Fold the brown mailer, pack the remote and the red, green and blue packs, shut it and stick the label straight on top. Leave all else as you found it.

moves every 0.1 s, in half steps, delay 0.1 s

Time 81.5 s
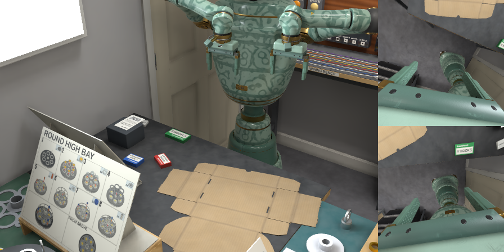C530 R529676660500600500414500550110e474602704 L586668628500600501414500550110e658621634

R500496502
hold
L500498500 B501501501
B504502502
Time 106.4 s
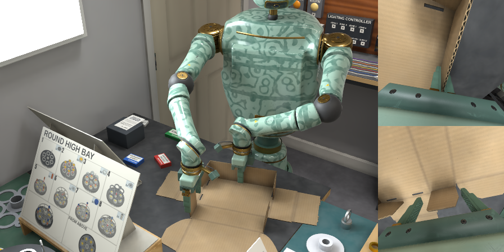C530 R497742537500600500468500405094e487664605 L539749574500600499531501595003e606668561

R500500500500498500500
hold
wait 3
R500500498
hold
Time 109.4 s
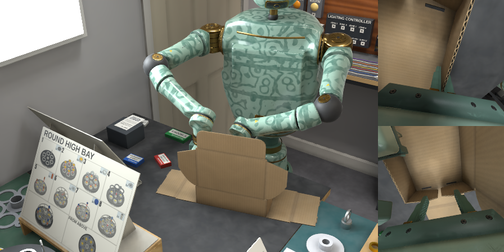C530 R506732564499600498469498405062e464651618 L539749575500600500532500595003e606669561

L501488496500496500500
L507450493502486500500
L517414491502474500500
L526406486500468500500
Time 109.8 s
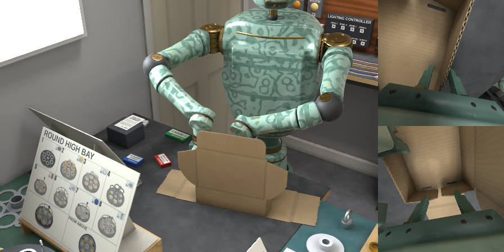C530 R506732564499600498469498405062e464651618 L540745574500600500529500596038e607666560

L533416479500464498500
L545436465502458498500
L557456452502454498500
L572478442502450500500
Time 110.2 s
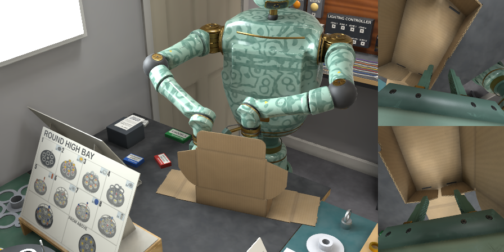C530 R506732564499600499469498405062e464651617 L547728571500600499503501600038e615653556

L578494433502448500462
L582500428502446500500
L582504430502446498500
L583508434500446498500
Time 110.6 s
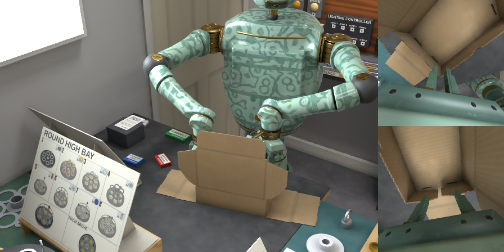C530 R506732564499600499469498405062e464651618 L563725558499600500467500594002e632648554

L583516436500446498500
L586524440500446500500
L586534444500446500500
L587538448500448500500
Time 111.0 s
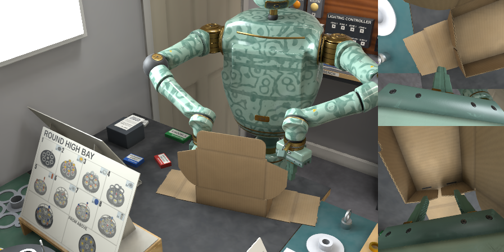C530 R506732564499600499469498405062e464651618 L581728545500600500433500574000e648648556

L585540448500448498500
L587540450500448498500
L582538453500452500500
L552528470500470500500
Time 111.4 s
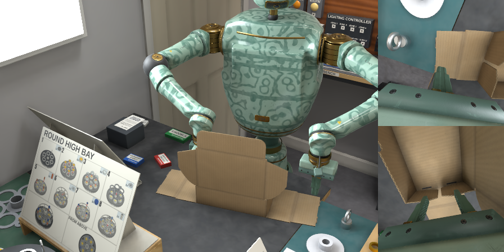C530 R506732564499600499469498405063e464651618 L599735535500600500410500544000e660651560

L518514485
R495522497
L496502499500500500500
L498500498
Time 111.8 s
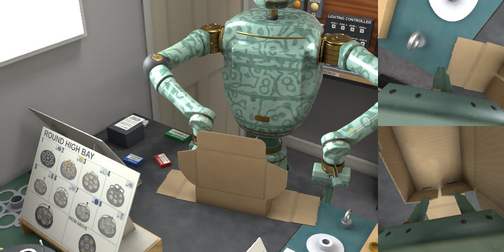C530 R506732564499600499469498405062e464651617 L606739531500600500405500532000e663653562

hold
hold
L497502496
L493522493
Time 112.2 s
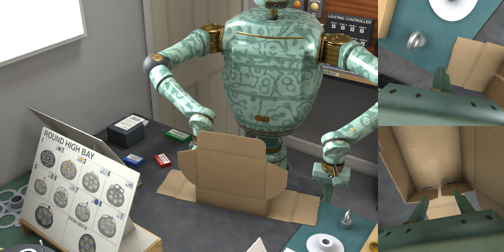C530 R506733564499600499469498405062e464651618 L606739531500600500405500531000e664653562

L482558491502504498500
L480568491
L485548494
L489522498
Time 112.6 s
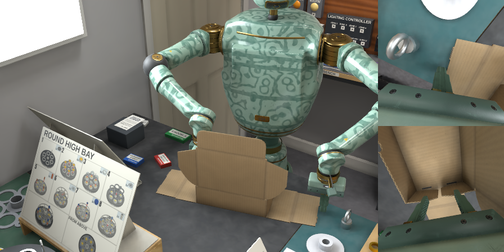C530 R506733564499600499469498405062e464651618 L603749530501600501406501533000e659658560

L488510502
L486496502
L488482500e497484496
L488468500
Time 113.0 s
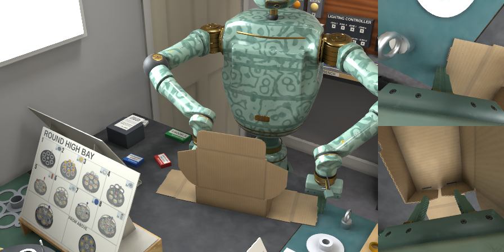C530 R506733564499600499469498405062e464651618 L602750531501600500406501533000e657659560

L482458501
L472454504
L463450508
L476474504
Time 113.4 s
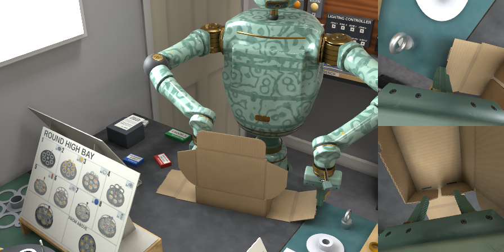C530 R506733564499600499469498405062e464651617 L600741531502600500406501533000e657655559

L509514493
L532550485501500506500
L528564487504500514500
L511550494507500519500
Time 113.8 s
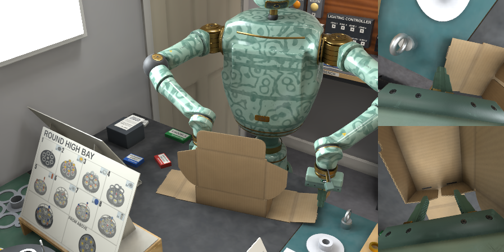C530 R506733564499600499469498405062e464651617 L602745530499600501406499533000e658655560

L492520501508500523500
L478486503511500533500
L475462506515500542500
L467444509518500548500
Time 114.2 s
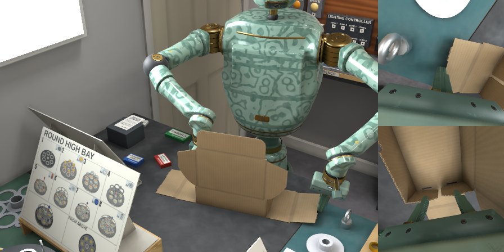C530 R506733564499600499469498405062e464651618 L601747531479598508408478532000e663660563

L457430513518500550500
L446422515514500540500
L434422519507500521500
L430434517495496509520e494470491
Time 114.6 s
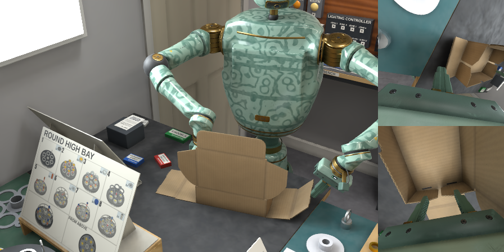C530 R506733564499600499469498405062e464651617 L593732534452586517419449528000e671660567

R496520499 L433452511483488507500
L438468504473482510525
L439478501470480513500
L438490504468480513520
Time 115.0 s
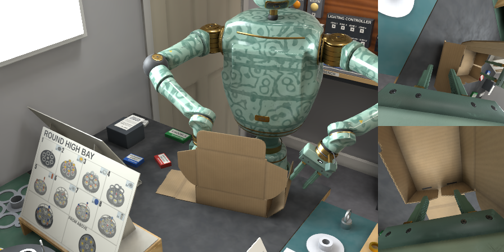C530 R506733564499600499469499405062e464651617 L580722536446584500419448528039e671655566

L436498504467480511500
L436506508475484510506
L437516514487490506500
L438532518
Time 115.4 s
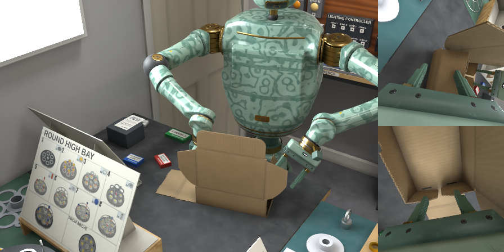C530 R506732564499600499469499405062e464651617 L567722537441578477420447528066e668657565

L434550519
L446552517497500492500
L467536509493502479500
L486524502489502467500
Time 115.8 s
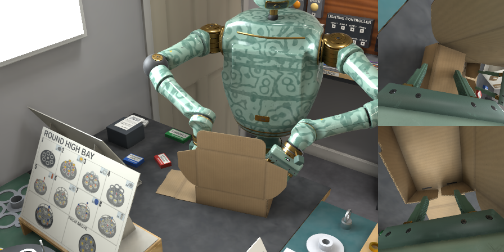C530 R506732564499600499469499405062e464651617 L556731542444579475418450529065e657665561

L494518499488500461500
L496522499488500461500e426482479
L495522497488500461500e426484483
L499524496486500460496e425490488
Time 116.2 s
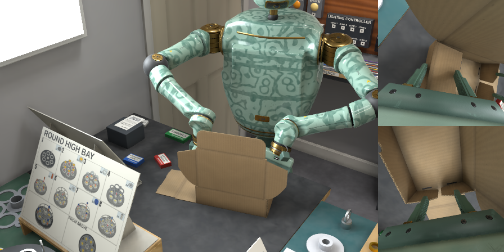C530 R506732564499600499469499405062e464651617 L555734542465588468409475532066e645663557

L505528495486500460500e428496493
L511532492489500469486e447502498
L517534491
L519538491499500494482
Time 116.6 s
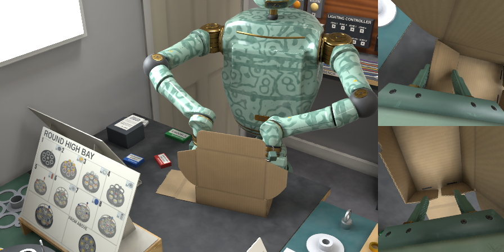C530 R506732564499600499469499405062e464651617 L556739542485590460406499534050e632662556

L522538488
L515536492502500500495
L507532495
L505526495502500498475
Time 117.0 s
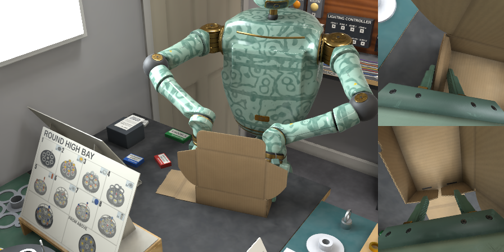C530 R506732564499600499469499405063e464651617 L559745540485591460406499533031e633666557

L509518494
L511516494
L511512494
L511508494
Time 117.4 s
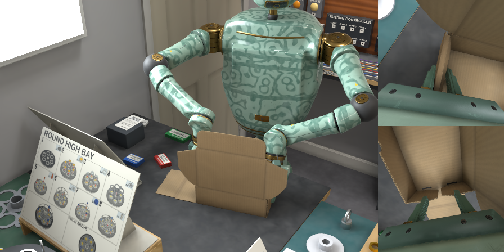C530 R506733564499600499470499405062e464651617 L559746540484590461406497534024e634667557

L511506494
L509510494
L507518495
L505526495499500494500
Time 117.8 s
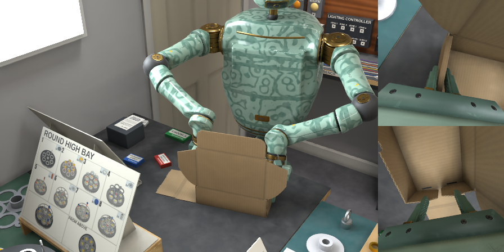C530 R506733564499600499470499405062e464651617 L560745540484591461406498533015e635666557

L502534498
L500536500
L500528500
hold
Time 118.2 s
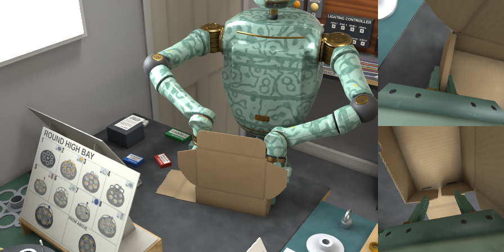C530 R506733564499600499469499405062e465651617 L561748540486591460406500533009e634668557

hold
R485498506502522498500
R470480517502544498500
R461476520502554498500
R456484519502556500500
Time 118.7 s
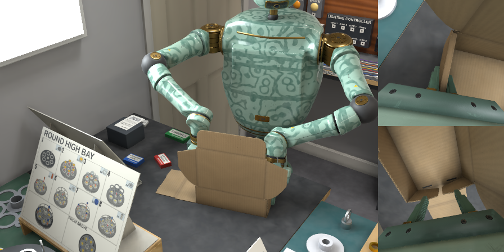C530 R503731566500600499456499410064e462649620 L561748540487591460406501533009e634668557

R450500516500556500500
R448512516500556500460
R446516517500556500460
R446518517502556500460e481496523
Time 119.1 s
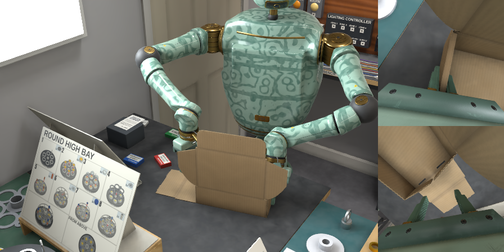C530 R495729569500600499427500431064e456647626 L561748540487591460406501533009e634668557

R446516517502554500475
R448516518500554500500
R446516519500556502500
R448518518500556502500
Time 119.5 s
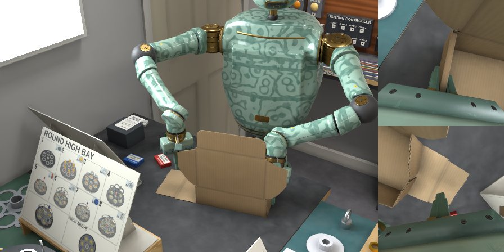C530 R482733574500600500405500470000e452646632 L561748540487591460406501533009e634668557

R448518516500554500500
R446518517500554500500
R446518517500554500500
R450516516500552500500
